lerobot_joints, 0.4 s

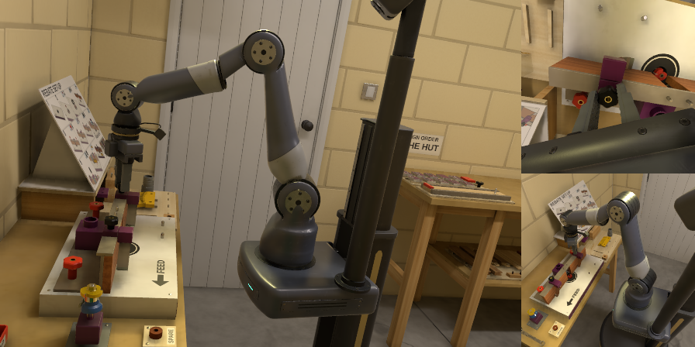R joints 16 27 84 0 69 -37, 483 -119 159, 0 0 -100, -36 93 0, 27. Torso joints 485. Base. Camera 540 1042 542, -33 -91 -26, -94 30 15
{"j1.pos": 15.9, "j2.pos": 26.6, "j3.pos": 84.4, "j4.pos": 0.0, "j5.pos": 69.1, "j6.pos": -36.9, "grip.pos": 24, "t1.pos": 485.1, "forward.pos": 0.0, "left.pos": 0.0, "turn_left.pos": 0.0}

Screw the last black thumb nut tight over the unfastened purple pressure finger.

{"j1.pos": 15.8, "j2.pos": 26.3, "j3.pos": 84.7, "j4.pos": -0.1, "j5.pos": 68.4, "j6.pos": 13.5, "grip.pos": 16, "t1.pos": 485.2, "forward.pos": 0.0, "left.pos": 0.0, "turn_left.pos": 0.0}
